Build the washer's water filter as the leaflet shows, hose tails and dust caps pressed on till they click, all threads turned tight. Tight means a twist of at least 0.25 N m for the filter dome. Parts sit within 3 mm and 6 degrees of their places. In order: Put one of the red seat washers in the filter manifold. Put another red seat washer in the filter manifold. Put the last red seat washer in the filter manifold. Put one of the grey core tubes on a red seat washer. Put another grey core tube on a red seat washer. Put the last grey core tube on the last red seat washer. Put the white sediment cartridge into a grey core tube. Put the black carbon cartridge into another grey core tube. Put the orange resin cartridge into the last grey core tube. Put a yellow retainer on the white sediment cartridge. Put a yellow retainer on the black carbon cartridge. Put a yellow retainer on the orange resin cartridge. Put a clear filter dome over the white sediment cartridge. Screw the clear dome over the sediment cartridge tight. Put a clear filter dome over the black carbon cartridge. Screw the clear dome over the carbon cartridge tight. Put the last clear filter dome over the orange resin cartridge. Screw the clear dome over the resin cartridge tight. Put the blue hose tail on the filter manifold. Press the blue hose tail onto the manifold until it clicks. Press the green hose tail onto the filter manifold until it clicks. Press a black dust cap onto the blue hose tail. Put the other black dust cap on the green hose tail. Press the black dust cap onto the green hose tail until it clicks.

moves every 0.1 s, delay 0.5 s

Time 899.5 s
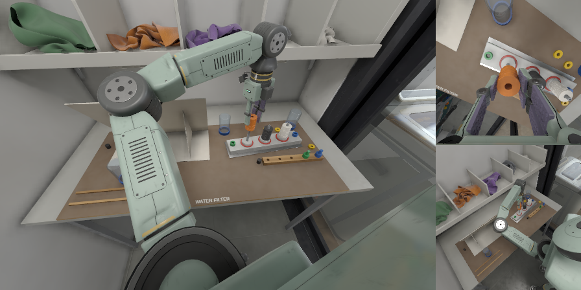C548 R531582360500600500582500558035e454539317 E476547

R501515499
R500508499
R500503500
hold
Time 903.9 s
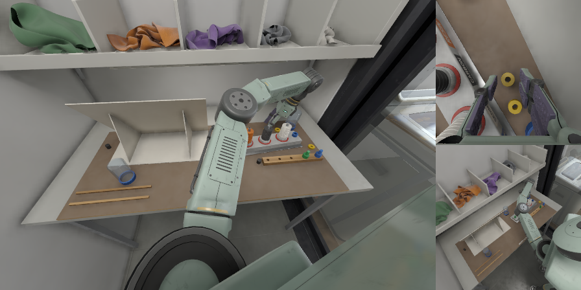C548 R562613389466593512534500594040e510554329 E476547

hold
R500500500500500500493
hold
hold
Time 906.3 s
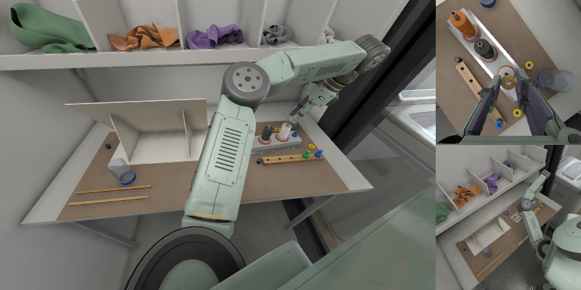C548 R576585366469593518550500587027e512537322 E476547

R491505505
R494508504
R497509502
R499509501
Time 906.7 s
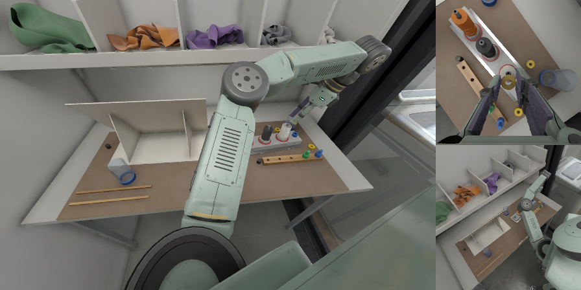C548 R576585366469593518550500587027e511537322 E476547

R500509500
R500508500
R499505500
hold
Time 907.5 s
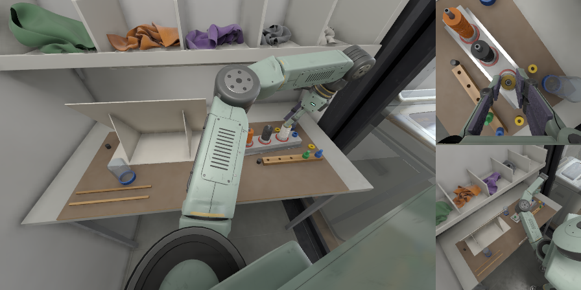C548 R573591368469593518550500587027e508539324 E476547

R500501501
hold
hold
hold
hold
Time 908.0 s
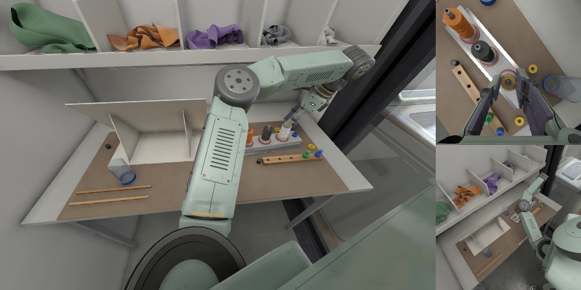C548 R573591368469594517549500587029e508539324 E476547

R500493500
R500485501
R498484505500504499500
R495488511500508498500
R493497518499512497500
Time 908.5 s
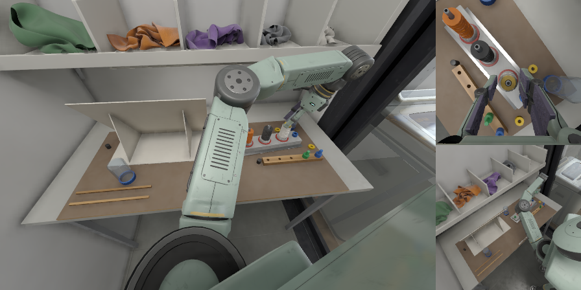C548 R573591368469594517550501587040e508539324 E476547

R493506521499515497500
R495515521499517496500
R497520519499518496500
R500525516499517497500
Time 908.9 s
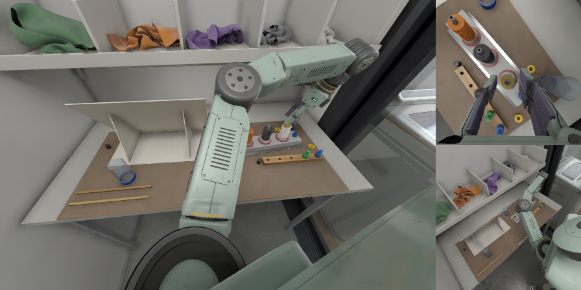C548 R573586369470594518551500586040e508537324 E476547

R504529514498517497500
R507534512498517497500
R510535510498517496500
R511532509497515497500
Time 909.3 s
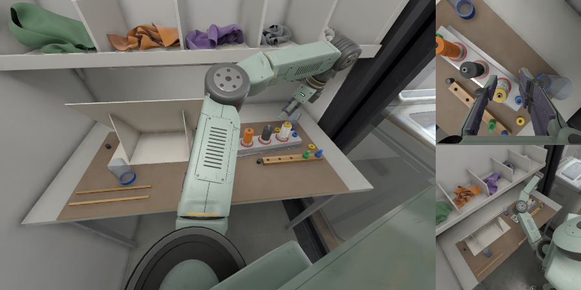C548 R570588377479595522568499573040e502539325 E476547

R509527510497513497500
R507519507498509498500
R503511505499505499500
R502505502499503499500
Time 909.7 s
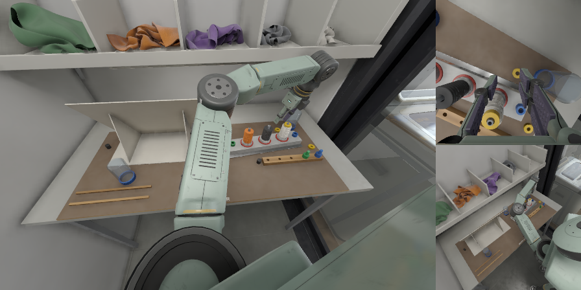C548 R571600383489597523584497553040e498546328 E476547

hold
hold
hold
hold
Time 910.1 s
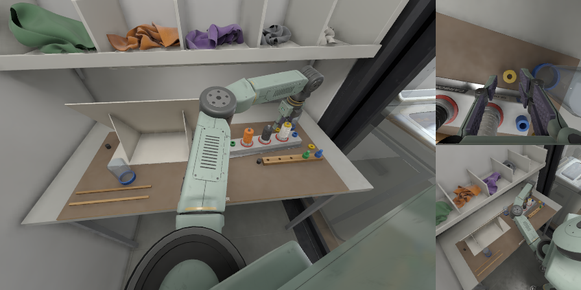C548 R575612387497598520593496537040e498554331 E476547

R500501500497500500500
R500502501494500499500
R500503501491499499500
R499503501489499499500
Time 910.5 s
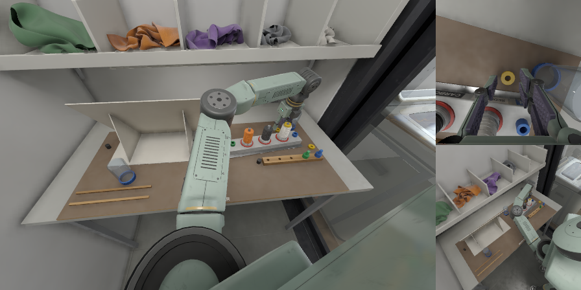C548 R576613388498598519594495534040e498555331 E476547

R499503501490500499500
R500503501492500499500
R500506500
R500509500499501500482
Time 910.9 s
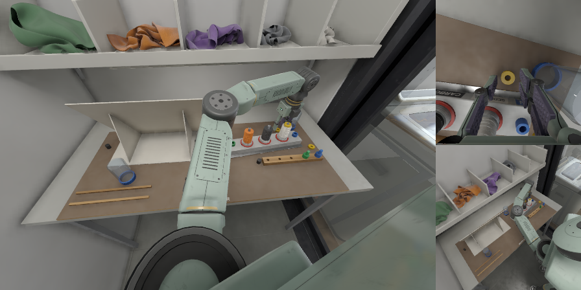C548 R576614388499599514594496534040e499556331 E476547

R499507501
R500502501500499500500
R500500500
hold
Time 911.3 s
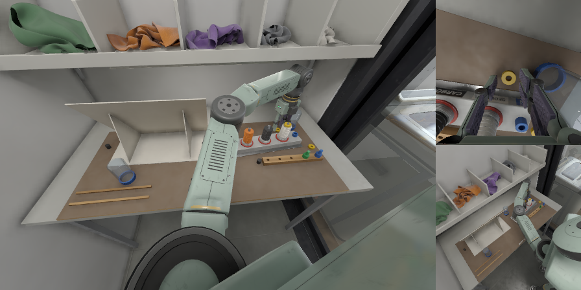C548 R575615388500600500594500535040e505559331 E476547

hold
R500500500500500500494
hold
hold
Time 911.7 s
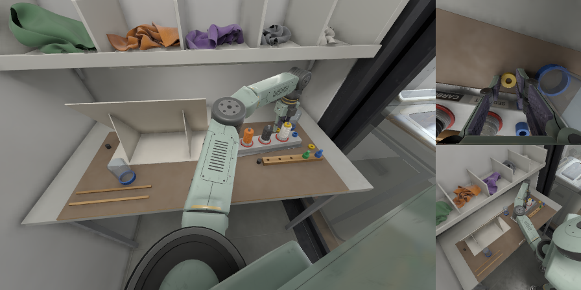C548 R575618388500600500594500535027e505561331 E476547

R499497501501501501500
R497494503503502502500
R494494505507504503500
R492495507511506505500
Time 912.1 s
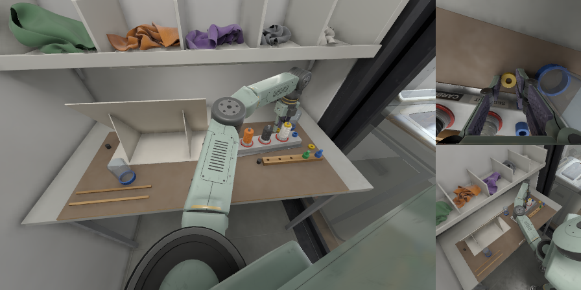C548 R575618388500600500593500535026e505561331 E476547

R492492506513507506500
R495486503514508505500
R501476496512509504500
R507467489509510503500
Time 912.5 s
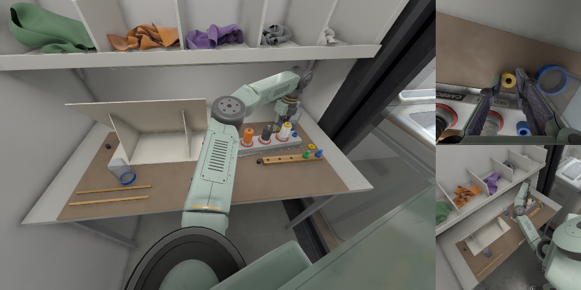C548 R574616389498600503594501534026e505560331 E476547

R512462482505510502500
R514459476500509501500
R511459471495508500500
R505462468492508499500
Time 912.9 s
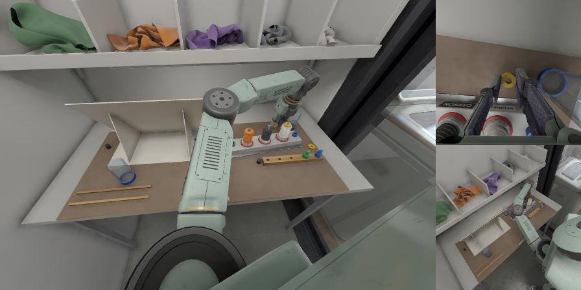C548 R572611391492597523597502523026e500554331 E476547

R490470467489508498500
R474479467487509498500e469496499
R462492472487509499500e459503500
R457501477488509500500e457506499
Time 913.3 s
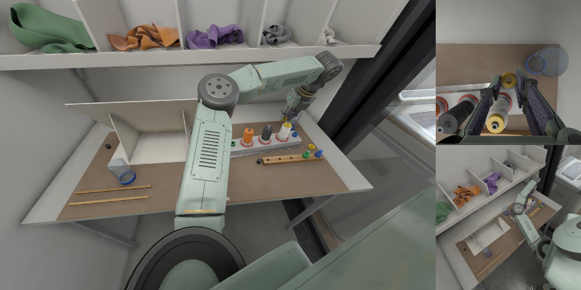C548 R577595382494596529599504509026e498545328 E476547

R458507480490507500500e459508498
R464509484492506500500
R475507489494504501500
R484505493496502501500
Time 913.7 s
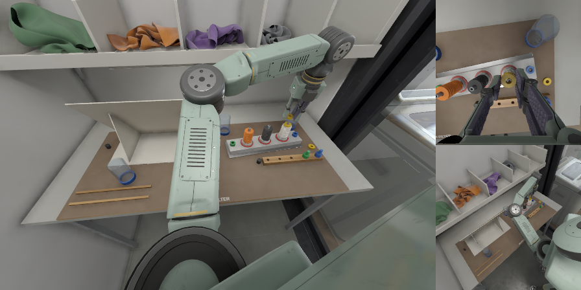C548 R570583368499599515600501496026e491539326 E476547

R493503496498501500500
hold
hold
hold
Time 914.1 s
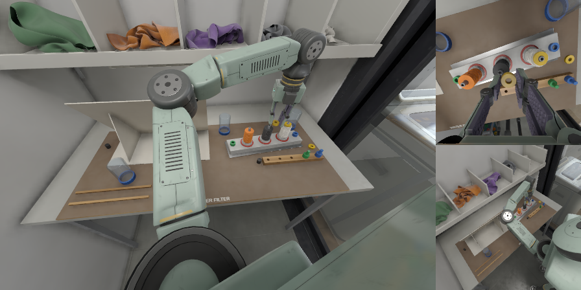C548 R554585361500600503599500485026e474541325 E476547

R499501506
R499502512
R500505512
R501507508
R501508504
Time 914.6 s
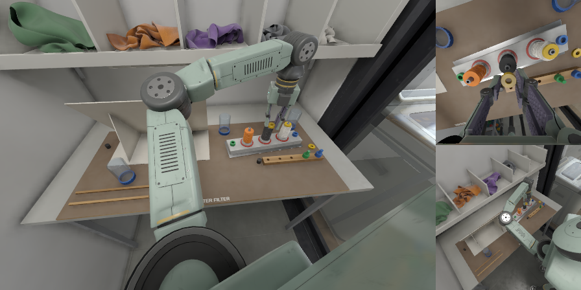C548 R551586359500600500599500484026e470543325 E476547

R500509502
R500510500
R500509500
R500505500
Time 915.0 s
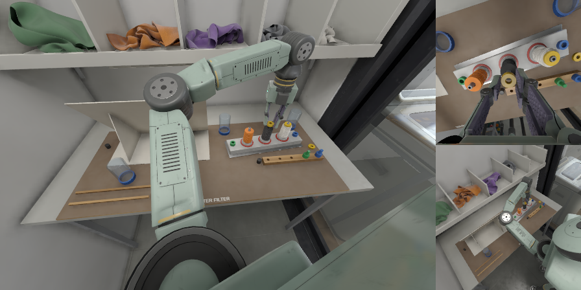C548 R551587363500600500599500484026e471543325 E476547

hold
hold
R500501500499500500514
hold
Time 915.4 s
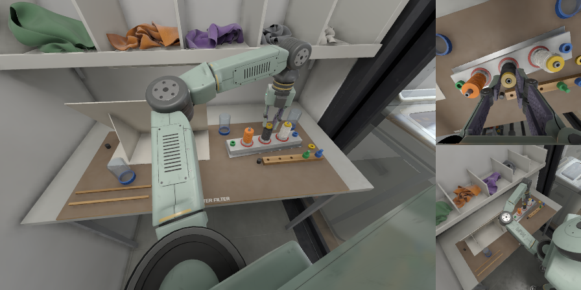C548 R552591364500600500599500484026e471545326 E476547

R500501500500500500500
hold
hold
hold
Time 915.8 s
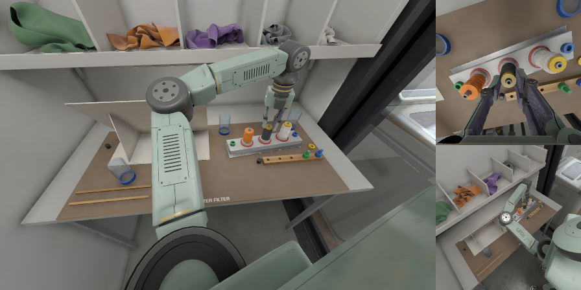C548 R552592364500600500599500484026e471546326 E476547

hold
hold
R500492500
R501484500
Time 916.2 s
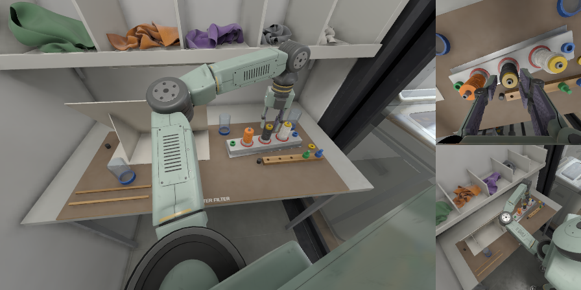C548 R552592364500600500599500484040e471546326 E476547

R509479498500496500500
R519480497500490501500
R529487496500486501500
R534495495500484500500
R536502495500483500500
R537506495500482500500
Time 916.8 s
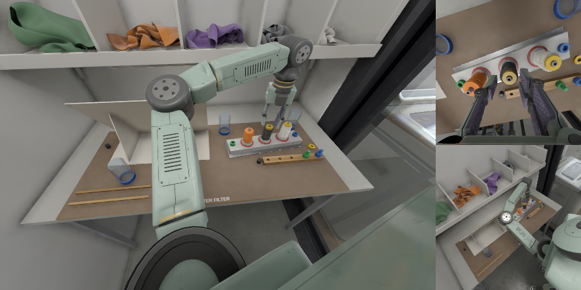C548 R552587364500600500599500485040e471544326 E476547

R538512495500482500500
R540518496500482500500
R539524497501483500500
R540528497501483499500
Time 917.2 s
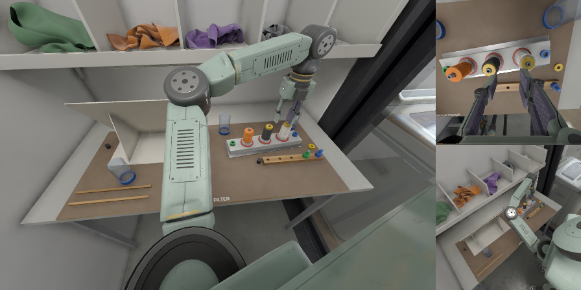C548 R565583362500600499600500506040e482540326 E476547

R539532498501483499500
R538534499500483499500
R534531500500485500500
R529526500501488500500
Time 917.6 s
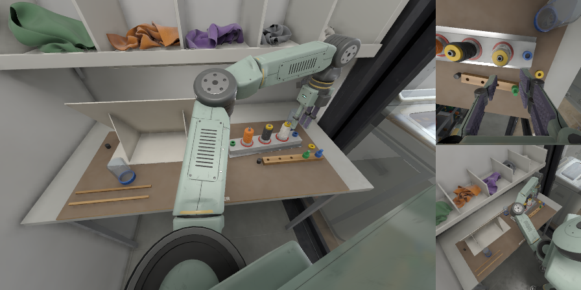C548 R581589360499600499595501532040e497541327 E476547

R520519500501491499500
R512511501501494499500
R505505501
hold
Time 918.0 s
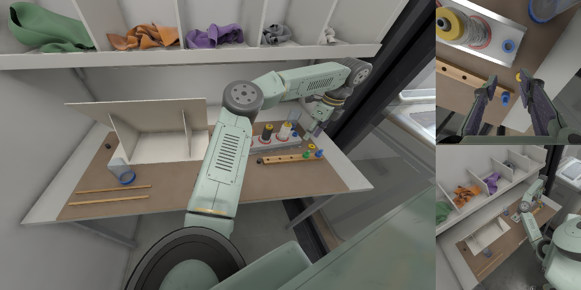C548 R598603359499600499583501555040e513548327 E476547

R500500500
hold
hold
R500507499
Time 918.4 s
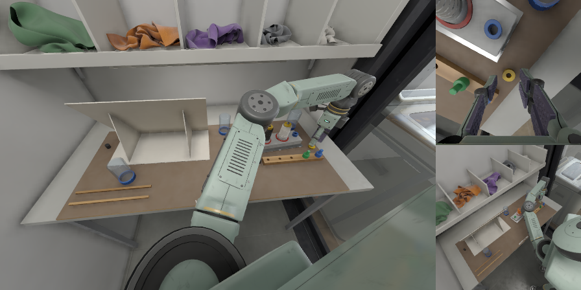C548 R606610359500600500576501565040e522553325 E476547

R500515499
R500517499
R500514500500500500481
R500508500
hold
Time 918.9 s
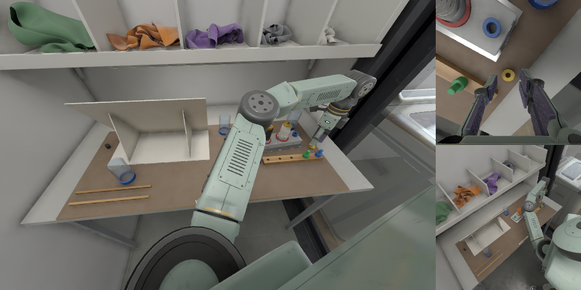C548 R606610359500600500576500565040e523553325 E476547

hold
hold
hold
R500500500500500500494
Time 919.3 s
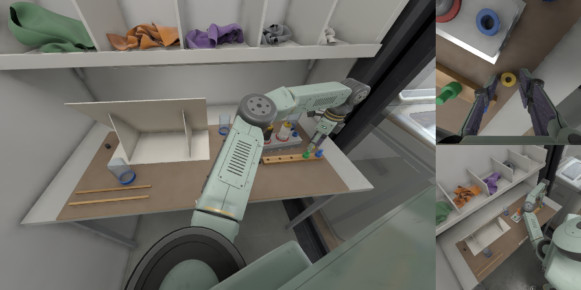C548 R606617359500600500576500565038e522556326 E476547

hold
hold
R498492500
R494483498
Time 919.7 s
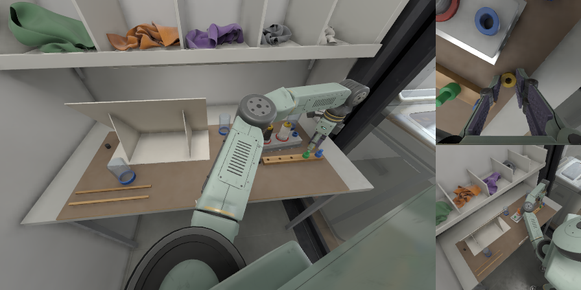C548 R606617359500600500576500565026e522556326 E476547

R484473494
R472467490
R463466489
R459468489499500500500
R455470489
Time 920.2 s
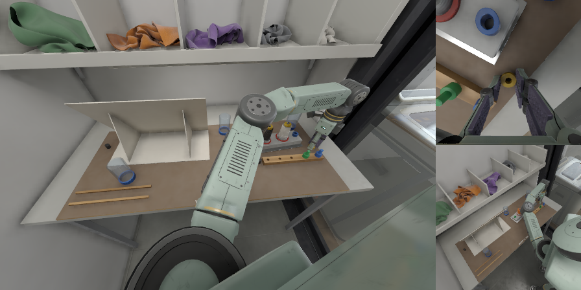C548 R606616359500600500576500565026e522555326 E476547

R453473489e453484498
R451476491e453494499
R450479494e454502499
R449484498e455502496
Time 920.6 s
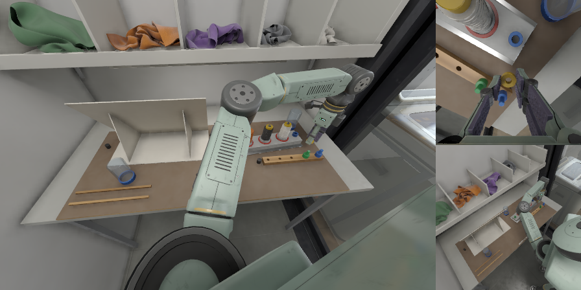C548 R595603355500600501576499565026e509547327 E476547

R447486501e454498492
R447490504
R449495507
R452500510
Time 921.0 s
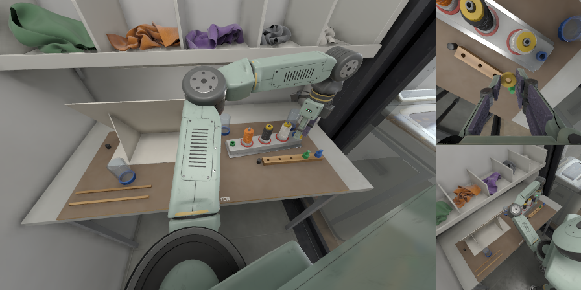C548 R576591351501600501576499565026e489540327 E476547

R458502510
R471503508
R482502506
R492501503
